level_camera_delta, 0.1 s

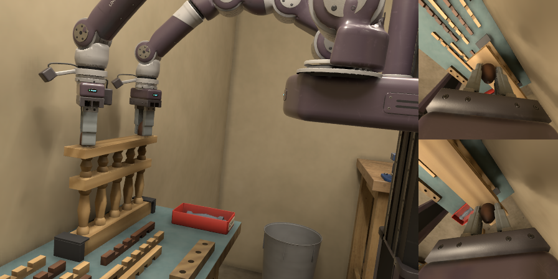R -184 123 1030, 0 100 0, -69 0 72, 30. L -261 121 777, 0 100 0, -42 0 91, 31. Base. Camera 382, 1 13 99, 100 -9 0

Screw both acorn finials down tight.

R499500500500497500471 L500500500500498500470 B500500500
